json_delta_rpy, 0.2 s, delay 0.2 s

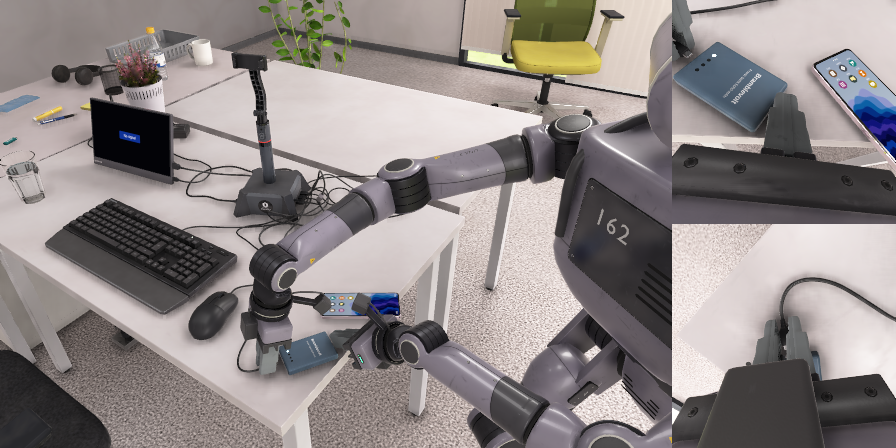R 631 -237 18, 18 1 -98, 7 -100 0, 11. L 492 -244 18, 42 -74 -53, -87 -50 0, 0. Camera 692 398 752, -25 -78 -58, -95 33 -3

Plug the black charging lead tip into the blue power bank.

{"right": {"position": {"x": -1.2, "y": -0.1, "z": -0.1}, "grip": 0.00}}
